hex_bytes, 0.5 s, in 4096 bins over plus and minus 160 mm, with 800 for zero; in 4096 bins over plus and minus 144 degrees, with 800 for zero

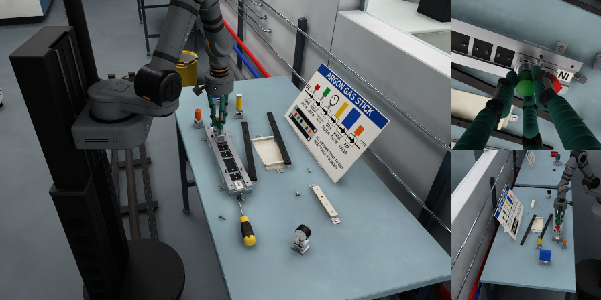R -21 738 1179, 0 100 1, -97 0 25, 26. Base. Camera 846, 0 59 81, 100 0 0

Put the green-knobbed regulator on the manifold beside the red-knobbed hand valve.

8007F78317FD805800FFF800800800
